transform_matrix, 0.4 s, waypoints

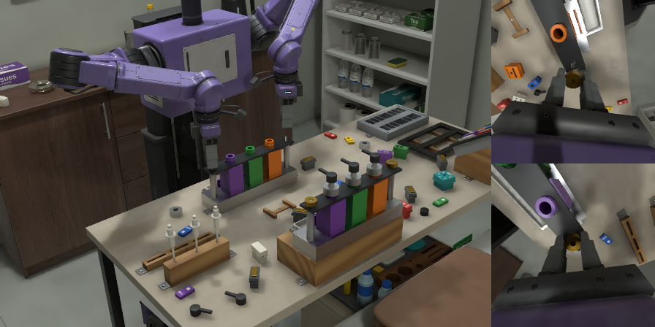R 381 -211 155, 0 0 -100, 88 -48 0, 26. L 398 55 192, 0 0 -100, -81 59 0, 27. Base. Camera 1576 -1066 926, -68 56 -47, 65 76 -5
right matrix: 0.476 0.879 -0.002 0.381 0.879 -0.476 -0.003 -0.211 -0.003 0.000 -1.000 0.155; gripper: 0.026
left matrix: -0.586 -0.810 0.001 0.398 -0.810 0.586 0.005 0.055 -0.004 0.002 -1.000 0.192; gripper: 0.027
base: 0.000 0.000 0.000

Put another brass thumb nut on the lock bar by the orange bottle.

right matrix: 0.476 0.879 -0.002 0.381 0.879 -0.476 -0.004 -0.210 -0.004 0.000 -1.000 0.156; gripper: 0.016
left matrix: -0.578 -0.816 0.004 0.399 -0.816 0.578 0.002 0.054 -0.004 -0.002 -1.000 0.186; gripper: 0.000
